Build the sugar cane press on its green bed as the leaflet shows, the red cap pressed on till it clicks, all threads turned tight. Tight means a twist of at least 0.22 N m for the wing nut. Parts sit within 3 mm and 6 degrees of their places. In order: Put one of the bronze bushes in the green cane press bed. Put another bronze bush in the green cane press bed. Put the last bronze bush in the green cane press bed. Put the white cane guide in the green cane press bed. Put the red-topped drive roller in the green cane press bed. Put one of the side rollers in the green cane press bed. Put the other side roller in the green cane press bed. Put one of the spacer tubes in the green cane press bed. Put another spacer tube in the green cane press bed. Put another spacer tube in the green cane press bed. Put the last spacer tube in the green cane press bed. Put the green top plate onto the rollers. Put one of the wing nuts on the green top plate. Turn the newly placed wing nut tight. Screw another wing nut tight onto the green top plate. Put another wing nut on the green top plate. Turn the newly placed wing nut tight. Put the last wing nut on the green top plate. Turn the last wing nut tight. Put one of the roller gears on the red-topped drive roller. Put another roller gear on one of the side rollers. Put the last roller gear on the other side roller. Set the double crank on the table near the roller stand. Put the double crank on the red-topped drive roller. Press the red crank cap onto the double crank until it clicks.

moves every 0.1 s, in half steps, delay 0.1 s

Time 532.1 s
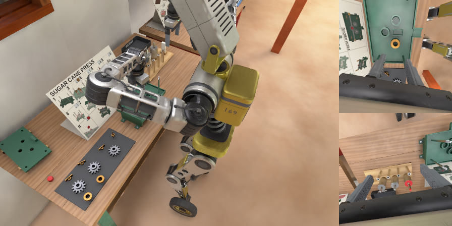C552 R514671506500600500457500410110e582626529 L473695431500600501577501436048e456621365

L466478411498490499500e504486404
L465508407498488499500e506502403
L465530407498488499500e508518406
L465540409500490500500e513526409
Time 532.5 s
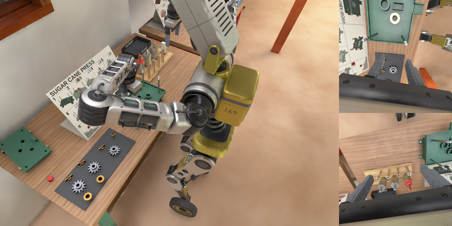C552 R514671506500600500457500410110e582626528 L466692411500600500582500443048e457618344

L467546409500490500500
L467548409498490499500
L466548411498490499500
L466546411499490502500
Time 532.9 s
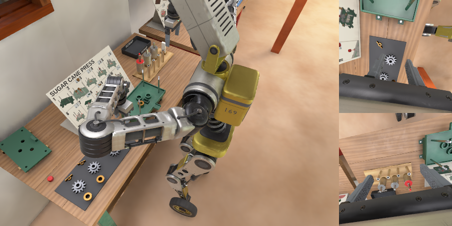C552 R514671506500600500457500410110e582626529 L458702391500600500586500449048e461625324

L466546411499490502500
L466546411500490500500
L466548411498490499500
L466548411498490499500
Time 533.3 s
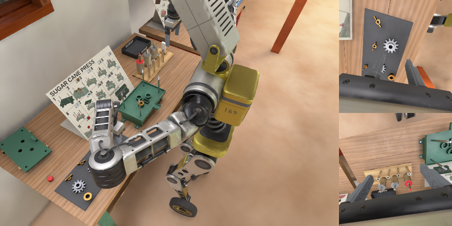C552 R514671506500600500457500410110e582626529 L451712371500600501590500456048e470633307

L466546411499490502500
L466546411499490502500
L468544416500490500500e536526468
L471542421500492500500
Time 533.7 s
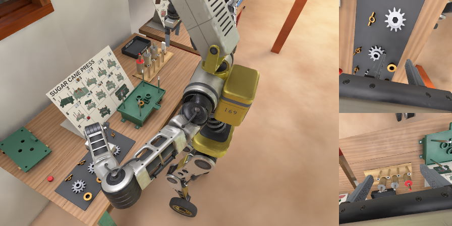C552 R514671506500600500457500410110e582626529 L443723352500600500593500463048e479639297

L475538435500492500500
L480534451497494501500
L488530471
L495524488
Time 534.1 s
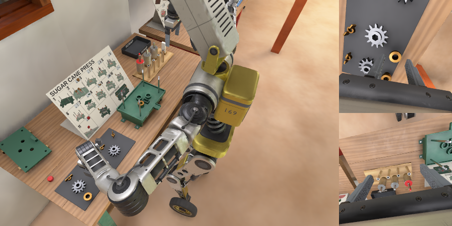C552 R514671506500600500457500410110e582626528 L438731339500600500595500468048e484643293

L499514496500498500500
hold
hold
hold
L499514502
